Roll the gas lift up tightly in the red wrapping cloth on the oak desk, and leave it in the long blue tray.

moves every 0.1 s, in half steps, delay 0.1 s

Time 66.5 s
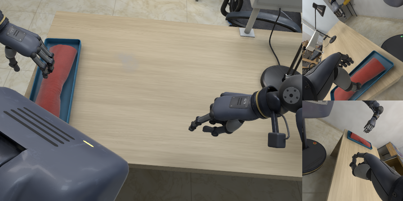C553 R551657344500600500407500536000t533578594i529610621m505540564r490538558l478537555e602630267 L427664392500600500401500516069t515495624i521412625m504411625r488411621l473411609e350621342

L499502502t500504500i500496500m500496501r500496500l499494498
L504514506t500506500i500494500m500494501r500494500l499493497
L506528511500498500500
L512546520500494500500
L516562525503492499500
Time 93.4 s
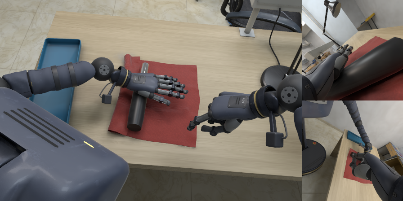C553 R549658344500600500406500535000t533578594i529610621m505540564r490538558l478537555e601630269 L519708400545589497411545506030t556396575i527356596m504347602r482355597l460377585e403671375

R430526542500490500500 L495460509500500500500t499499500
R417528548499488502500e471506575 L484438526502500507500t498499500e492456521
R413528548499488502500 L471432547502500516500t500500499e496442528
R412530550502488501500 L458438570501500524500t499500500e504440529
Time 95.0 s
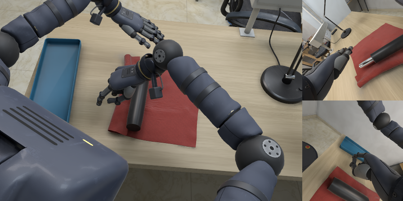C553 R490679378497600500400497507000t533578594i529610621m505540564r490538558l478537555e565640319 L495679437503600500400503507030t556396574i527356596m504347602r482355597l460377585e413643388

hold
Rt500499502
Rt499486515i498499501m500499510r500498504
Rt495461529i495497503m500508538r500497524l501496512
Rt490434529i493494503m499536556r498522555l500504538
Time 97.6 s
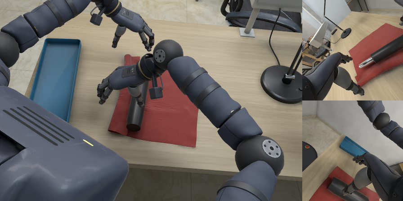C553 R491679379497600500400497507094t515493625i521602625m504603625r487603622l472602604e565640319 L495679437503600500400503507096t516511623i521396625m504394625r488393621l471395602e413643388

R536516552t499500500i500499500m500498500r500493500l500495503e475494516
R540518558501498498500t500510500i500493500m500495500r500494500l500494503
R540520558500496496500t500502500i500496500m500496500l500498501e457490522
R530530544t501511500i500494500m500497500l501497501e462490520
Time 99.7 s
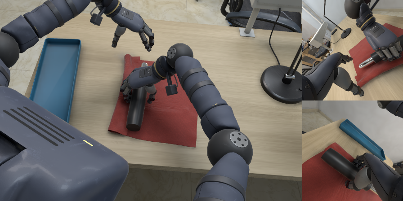C553 R503699396500600500400500505052t515513625i521580626m504579625r487581622l473581609e552645325 L495679437503600500400503507096t515512623i521395625m504394625r488393621l472395602e413643388

Rt500504500i500501500m500501500r500494500l500496500
Rt500504500r500494500l500496500
Ri500498500m500498500r500499499l500497500
Rt501514498i500491499m500495499r500497499
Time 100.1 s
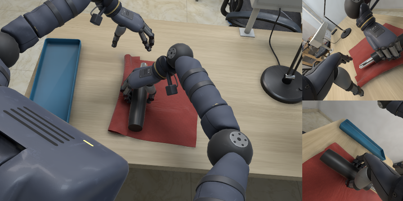C553 R503699396500600500400500505049t515515625i521580626m504579626r487576622l473576609e552645325 L495679437503600500400503507096t515512623i521395625m504394625r488393621l472395602e413643388

Rt502525494i500486498m500492498r500496499
Rt502528493i500485497m500492498
Rt502529492i499484497m500490498
Ri499483497r501495499l500498500
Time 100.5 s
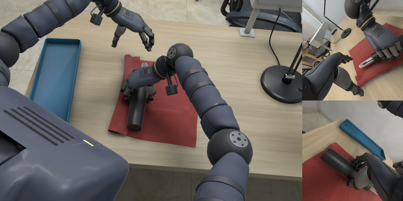C553 R503699396500600500400500505044t515518624i521577625m504577625r487576622l473574609e552645325 L495679437503600500400503507096t515512623i521395625m504394625r488393621l472395602e413643388

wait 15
Rt501529493
hold
hold
hold
hold
hold
hold
hold
hold
hold
hold
hold
Rt500529492i500484497r500496499
hold
hold
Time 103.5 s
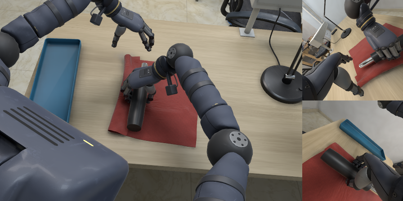C553 R503699396500600500400500505044t515518625i521576625m504576625r487575622l473573609e552645325 L495679437503600500400503507096t515512623i521395625m504394625r488393621l472395602e413643388

hold
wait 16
R503488499 L500508500t500494501i500503501m500503500r500503500l500502501
R507476498 L500518500t500484502i500511501m500512501r500512500l500508504
R516470502502498501500 L500522500t500483501i500512500m500513500r500513500l500508504
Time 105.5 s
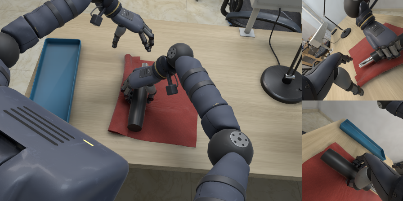C553 R504698396500600499400500505044t515518625i521577625m504576626r487575621l473573609e552644325 L495680437503600500400503507096t515509624i521397625m504395625r488395621l472397603e413643388

R524470505 L499520497t500487500i500510499m500512500r500513500
R528474504500498500500 Lt500489500i500509500m500511500r500513500l500506503
R526484504500498500500 L499502497t500486500i500513500m500512500r500513500l500512503
R515492501 Lt500484500i500513500m500512500r500512500l500519503
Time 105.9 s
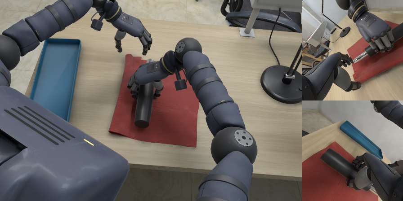C553 R509694397500600500400500503044t515518625i521576625m504576626r487575621l473573609e553642325 L495684437503600500400503507064t515491624i521412626m504412625r488413621l472406607e413645388

R504494500 Lt500487500i500511500m500512500r500512500
Lt500491500i500512500m500512500r500512500l500511500
Lt500492500i500512500m500512500r500512500l501510500
Lt500491500i500513500m500512500r500512500l501511500
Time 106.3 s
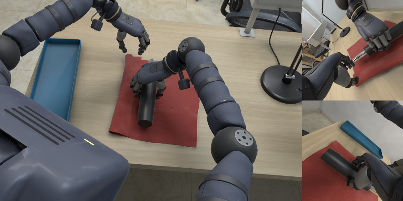C553 R510694398500600500400500503044t515518625i521576625m504576626r487575621l473573609e553642325 L495684437503600500400503507033t515476625i521428626m504427625r488428621l472425610e413645388

Lt500499500i500503500m500503500r500505500l500507500
Lt500493498i500505499m500503499r500505500l500507499
R499490497 L500496496t500498500i500504500m500504500
Lt500497500r500503500l500503500
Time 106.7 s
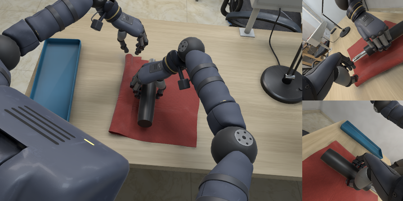C553 R510694398500600500400500503044t515518625i521576625m504576626r487575621l473573609e553642325 L495684437503600500400503507019t515469624i521437625m504434625r488437621l472435609e413645388

L501498498t500499501m500505500
R500494500 Lt500492498i500505498m500502499
Lt500499500i501500500m500501500
R498498499
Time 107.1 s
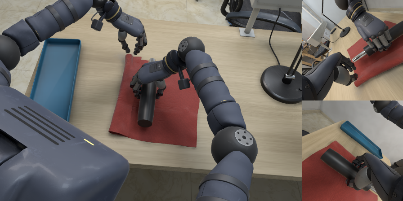C553 R510694398500600500400500503044t515518625i521576625m504576626r487575621l473573609e553642325 L495684437503600500400503507009t515464624i521442625m504439625r488439621l472437609e413645388

R498506499
R498514499501500498500 L499498497i500499500
R500516500m501490497l501499500
R500516500t500515497i500492499m501495499r500498500
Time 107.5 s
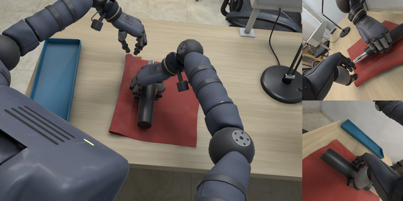C553 R510697398500600500400500503044t515518625i521576625m504576626r487575621l473573609e552643325 L495684437503600500400503507012t515467624i521440625m504439625r488439621l472437609e413645388

Rt499500500i500499500m499500500r500499500l499500500
Rt500499500i500502500m499502500r500502500l499502500
Rt500498500i500503500m500503500r500503500l500504500
R500500500t500498500i500504500m500504500r500505500l500505500
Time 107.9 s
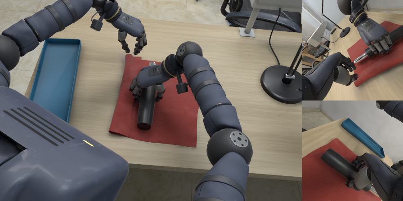C553 R510699398500600500400500503048t515515625i521578626m503577626r487576622l472574609e551644325 L495683436503600500400503507012t515467624i521440625m504439625r488439621l472437609e413645388

Rt500493500i500508500m500508500r500508500l500511500
Rt500491500m500508500r500509500l500510500
Rt500494500
hold
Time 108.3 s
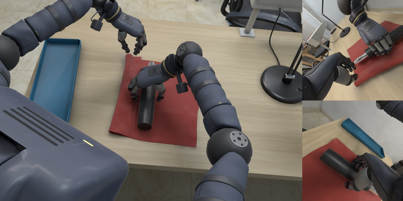C553 R510699398500600500400500503063t515508625i521585626m503585626r487585622l472586610e551644325 L495684436503600500400503507012t515467624i521440625m504439625r488439621l472437609e413645388

Rl500502500
Rl500502500
Rt500501500
hold
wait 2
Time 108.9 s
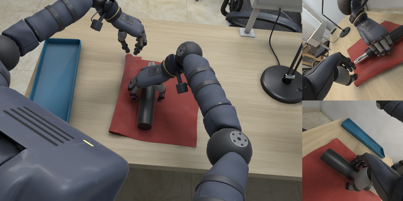C553 R510699398500600500400500503064t515507625i521586626m503587626r487587622l473589609e551644325 L495683436503600500400503507012t515467624i521440625m504439625r488439621l472437609e413645388

R500482500 L504506500
R500462500e509476499 L506514500
R499440497e515462499 L506518500
R495432492t500503500i500496500m501496500r500496500l500498500 L506516500
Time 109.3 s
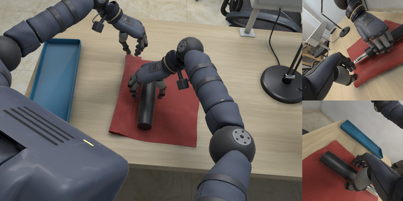C553 R510693398500600500400500503064t515507625i521586626m503587626r487587622l473589609e552642325 L496685437503600500400503507012t515467624i521440625m504439625r488439621l472437609e414646388

R480450475499502502500t500511500i500489500m501488500r500488500l500490500 L504510500
R463478458499504504500i500488500m500488500r500488500l500490500
R457500449t500510500i500488500m500487500r500488500l500491499
R455508449501502503500t500510500i500487500m500487500r500488500l500490499
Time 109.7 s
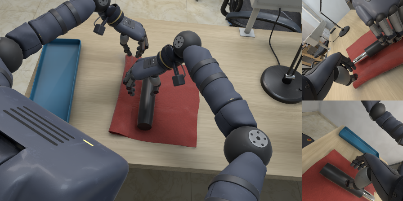C553 R504685392499600500400499505044t515516625i521575626m504576626r487576622l473579610e559638323 L497687437503600500400503507012t515467624i521440625m504439625r488439621l472437609e415647388

R455510449500502504500t500510500i500487500m500487500r500488500l500490500e531506480
R457510451499504504500t500511500i500494500m500494500r500493500l500488500e523504485
R463508458t500505499m500498499r500494500l500494500
R472506466499502502500t501508498i500494499m500496499l500495500
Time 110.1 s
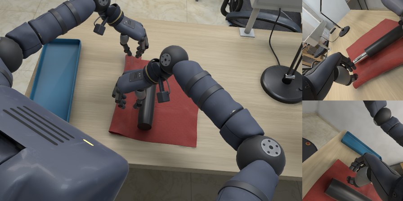C553 R495687381497600500400497507020t515528625i521563626m504563626r487564622l473566609e565639319 L497687437503600500400503507012t515467624i521440625m504439625r488439621l472437609e414647388

R486502482t500503500i500497500m500497500
Rt500505499i500496499m500498500
R498500499t501515495i499492497m500496498
Rt500501500i500499500m500499500
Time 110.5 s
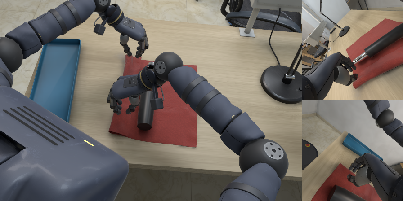C553 R492687377497600500400497507011t515533624i521559625m504560625r487561622l473563609e567641317 L497687437503600500400503507012t515467624i521440625m504439625r488439621l472437609e414647388

Rt501506498i500497499m500497499
Rt499492503i500505502m500502501
hold
Ri500504501
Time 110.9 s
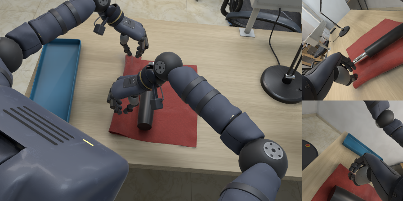C553 R492687377497600500400497507006t515537623i521558625m504559625r487561622l473563609e567641318 L497687437503600500400503507012t515467624i521440625m504439625r488439621l472437609e414647388

R502500501t500498501
R501500503 L499500502
hold
R500500500
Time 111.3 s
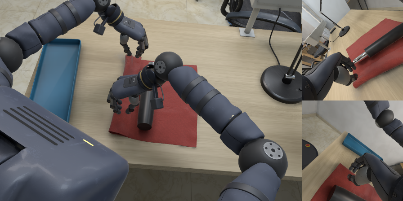C553 R492687378497600500400497507012t515533624i521560625m504560625r487561622l473563609e567641318 L497687437503600500400503507012t515467624i521440625m504439625r488439621l472437609e415647388

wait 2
R500516500 L501516498
R500532500 L501532498
R501542498 L501544498e503514499
R501546498 L501546498500502500500e503510499
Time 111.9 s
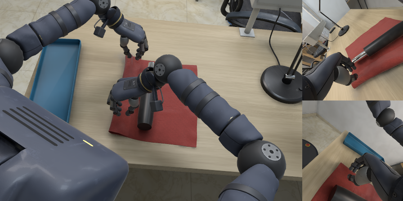C553 R492691378497600500400497507012t515533625i521560625m504560625r487561622l473563609e566643317 L497691437503600500400503507012t515467624i521440625m504439625r488439621l472437609e415648387

R501544498502500501500 L499542497e503514497
R501536498 L500534500500500500500
R501520498 L500522500
R500506500
